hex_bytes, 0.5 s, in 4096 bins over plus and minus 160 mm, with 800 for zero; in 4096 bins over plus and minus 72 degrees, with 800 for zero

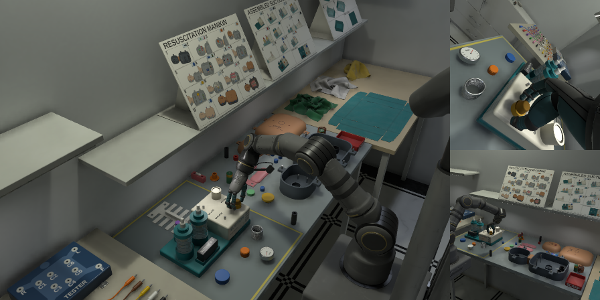R 38 916 1057, 0 100 2, -66 1 -75, 36, tips 13 15 104, 20 63 106, 5 63 106. Base. Camera 1018, 0 55 84, 100 0 0

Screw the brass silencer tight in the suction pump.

8027FA8007F6805626C028028478018007E38018007C07FC800800800
